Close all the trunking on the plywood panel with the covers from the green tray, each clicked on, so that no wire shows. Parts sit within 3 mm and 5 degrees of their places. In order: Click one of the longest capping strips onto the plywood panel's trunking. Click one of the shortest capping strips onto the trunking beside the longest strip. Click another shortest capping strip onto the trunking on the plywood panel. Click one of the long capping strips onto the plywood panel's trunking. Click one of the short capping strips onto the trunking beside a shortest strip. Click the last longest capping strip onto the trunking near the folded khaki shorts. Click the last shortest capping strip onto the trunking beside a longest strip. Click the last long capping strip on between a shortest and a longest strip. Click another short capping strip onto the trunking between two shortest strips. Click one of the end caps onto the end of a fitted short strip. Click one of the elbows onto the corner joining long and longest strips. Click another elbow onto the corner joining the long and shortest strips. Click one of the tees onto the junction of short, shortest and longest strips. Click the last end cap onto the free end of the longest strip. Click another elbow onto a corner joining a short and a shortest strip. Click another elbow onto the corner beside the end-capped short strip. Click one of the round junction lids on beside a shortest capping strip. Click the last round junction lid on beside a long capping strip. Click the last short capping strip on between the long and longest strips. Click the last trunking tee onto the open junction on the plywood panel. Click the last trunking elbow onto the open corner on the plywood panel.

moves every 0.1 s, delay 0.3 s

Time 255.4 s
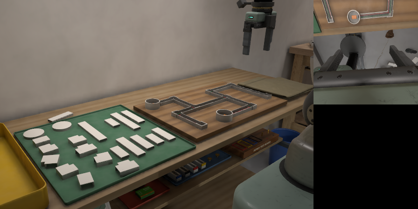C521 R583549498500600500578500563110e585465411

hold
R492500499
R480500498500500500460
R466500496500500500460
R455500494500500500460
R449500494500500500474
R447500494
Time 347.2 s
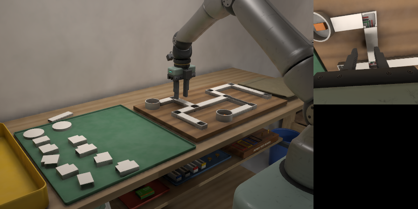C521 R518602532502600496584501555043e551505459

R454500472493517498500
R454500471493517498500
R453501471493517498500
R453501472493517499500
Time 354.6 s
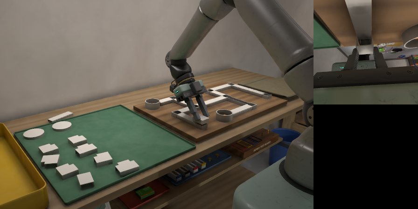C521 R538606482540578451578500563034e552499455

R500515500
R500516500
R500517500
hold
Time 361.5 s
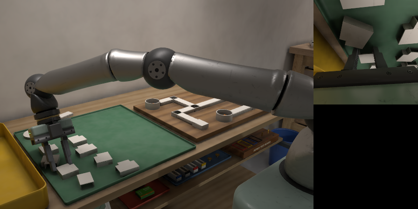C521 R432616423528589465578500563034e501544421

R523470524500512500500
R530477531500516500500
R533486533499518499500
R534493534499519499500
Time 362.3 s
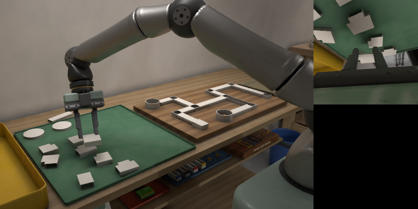C521 R452601444513589457596500528034e520512435

R534500535500518500500
R533500535500519500500
R533500535500519499500
R534500535500518499500
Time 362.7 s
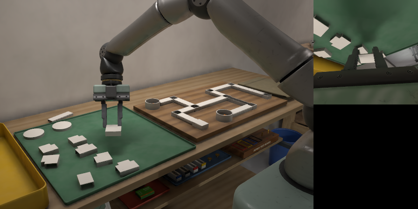C521 R467600460500589455600501501034e532503442

R534500535500518500500
R534500535500518500500
R534500535500518500500
R534500535500518500500
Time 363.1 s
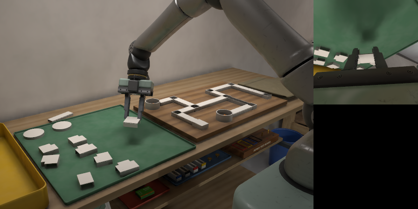C521 R482600475487589456596500473034e542498447

R534500535500519500500
R533500535500519500500
R534500535501518500500
R534500534501518500500
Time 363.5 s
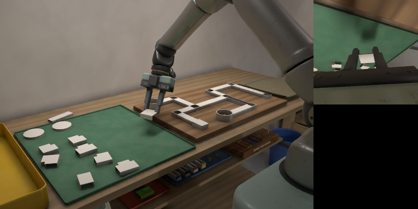C521 R497600491476589461585500447034e551496451

R534500535500519500500
R533500535500519500500
R533500535500518500500
R533500534500518500500
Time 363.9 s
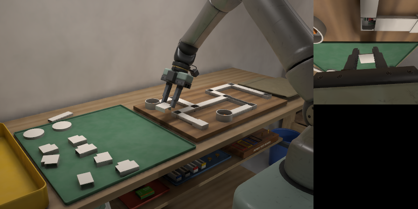C521 R512600506466589470566501425034e559495455

R534501535500518500500
R534500535500519500500
R534500535500519500500
R534500535500518500500
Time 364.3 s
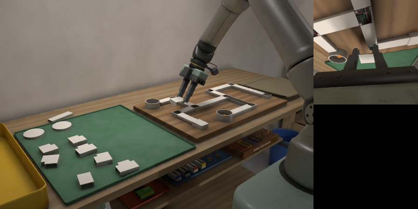C521 R526600521459589481543500410034e566497460

R534500535500518500500
R534500535501519500500
R534500535501519500500
R534500535500518500500
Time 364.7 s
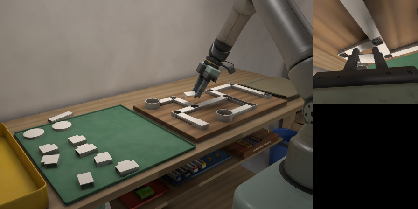C521 R541600537455589492516500401034e572500465

R533501535500518500500
R534501535500519500500
R533500534500519500500
R534500535500519500500
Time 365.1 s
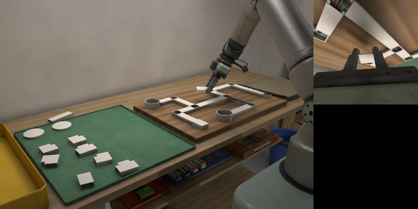C521 R556601553455589506488500401034e577506470

R533500535501519500500
R534500535501518499500
R534500535500518500500
R534501535500519500500
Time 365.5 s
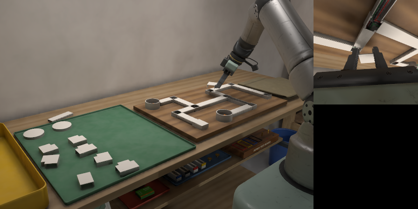C521 R571601568458589518460500409034e583513475

R534502535501519500500
R532503534501518500500
R530505531500516500500
R522508522500512500500
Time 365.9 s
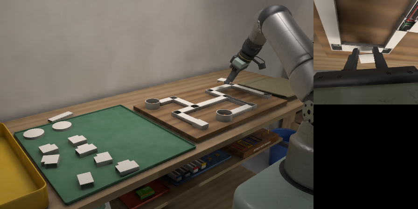C521 R586601583465589529436500423034e589525481

R513509514501508500500
R505506507
hold
hold
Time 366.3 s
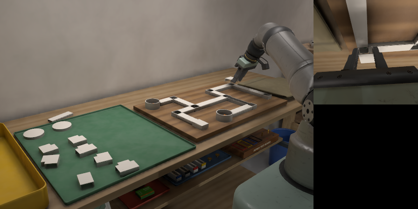C521 R596604594471589535422500437034e595540485

hold
R499503501
R499507501499499499500
R499510501
R499510501
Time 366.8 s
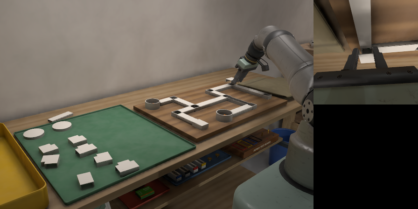C521 R596605594471589535422500437034e596542485

R500510500
R500511500
R500506500
hold
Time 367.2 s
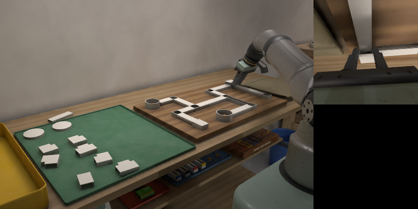C521 R596609595472590534423500437034e596546486

hold
R500500500500500500510
R500498500500500500508
R500488500
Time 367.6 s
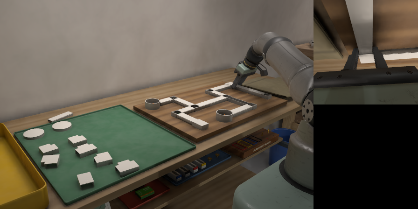C521 R596611595472589535423500437034e596547486

R499480501501500501500
R494485507506500505500
R489495513511500509500
R488498516514500511500
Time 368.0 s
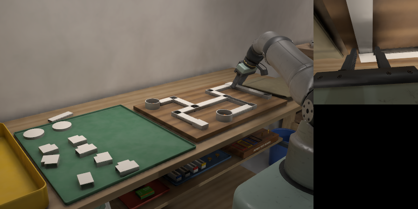C521 R596607595472589535423500437042e596544486

R489499514514500511472
R494504509508501507500
R498511503
R499518500
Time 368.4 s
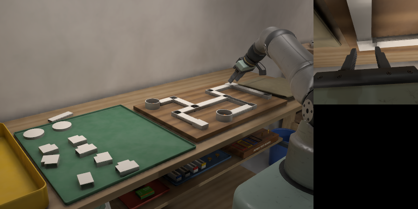C521 R591605600460578549423500436039e598539485

R500521500
R500524499
R501524499498500499500
hold
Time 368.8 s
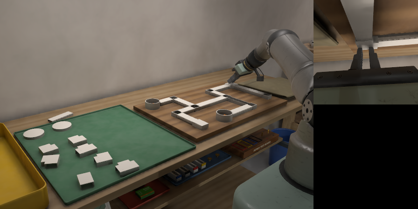C521 R590607602457573553422500437014e599541485

hold
R497502497496499498500
R491484491496497497500
R476478478496493497500
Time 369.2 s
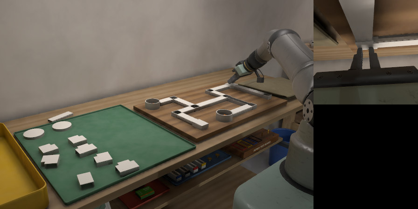C521 R590607602456572554422501437014e599541485

R464482468496490496535
R459495464495488496500
R458497463496487495500e473469488
R459498463496487495500
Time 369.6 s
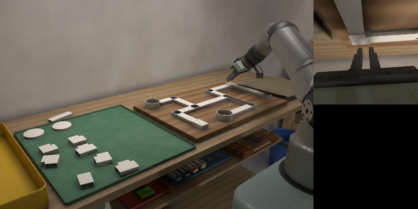C521 R583601595455576548427500432014e593527482

R458499463496488495500
R459500463496488495500
R458500463496488495500
R459500464496488495500
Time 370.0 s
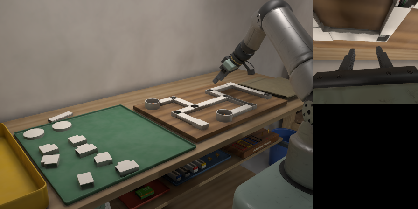C521 R565600579453581535441501419049e582514476

R460500464497488495500
R459501464497487495500
R459500464497487495500
R460500464498488495500
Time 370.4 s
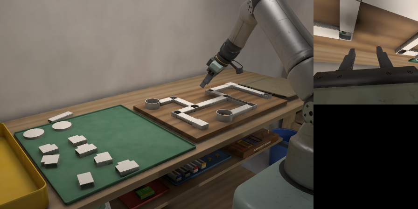C521 R547600563455586522457500410049e572506469

R460500464498488494500
R460500465498488494500
R460501465499488495500
R460500465499488495500
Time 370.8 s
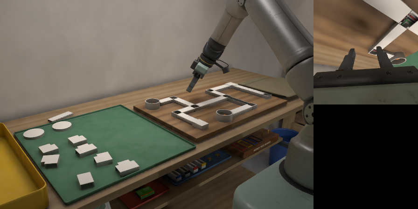C521 R529600547458590511474500403049e562501462

R460500465499488494500
R460500464499489494500
R460500464500489495500
R460500465500488495500
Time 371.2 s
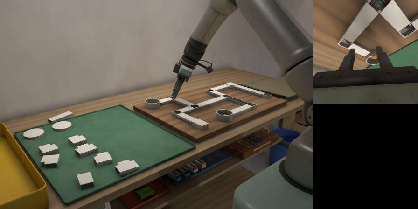C521 R511600531465594502493500400049e552498454

R461500466500488494500
R461500465501488494500
R461500465501488495500
R461500465501489495500
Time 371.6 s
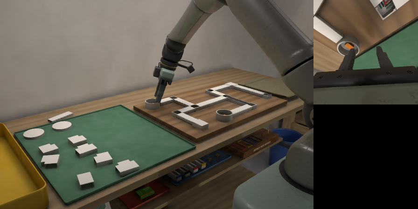C521 R494600515473596497510500401049e542497446

R461500466501489495500
R460500465501488495500
R461501465502488495500
R461501465502489495500
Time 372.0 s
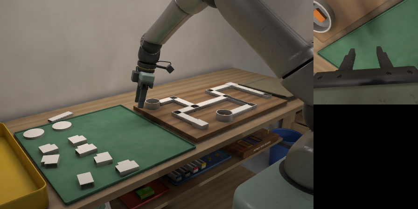C521 R477600500482598495528500404049e532499437

R461501465502489495500
R461503466502488495500
R461504466503488495500
R463508468503489496500
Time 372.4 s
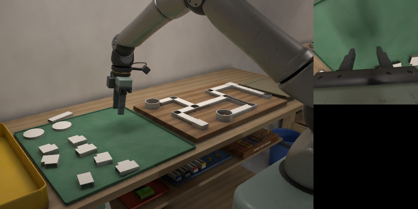C521 R460600484491599495544500410049e522504429

R467512471503491497500
R478515480502494498500
R488515489501496499500
R496509496
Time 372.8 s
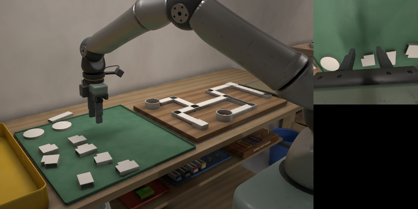C521 R443603470498600499559500419049e513513422

R499503499
R500500500
hold
R500502500
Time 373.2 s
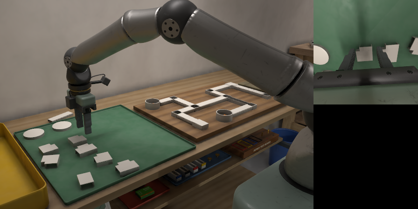C521 R438608465500600500563500422049e510517421

R500510501
R499518501
R499519500
R500515500500501500500
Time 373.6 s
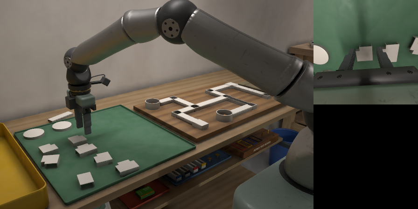C521 R438609465500600500563500422049e510518421

R501509500
hold
hold
R500499500500500500478
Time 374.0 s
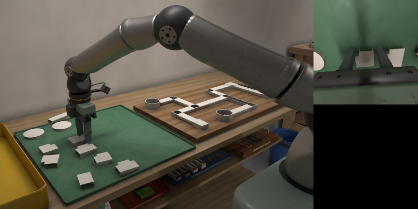C521 R438616465500600500562500422049e508521422

hold
hold
hold
hold
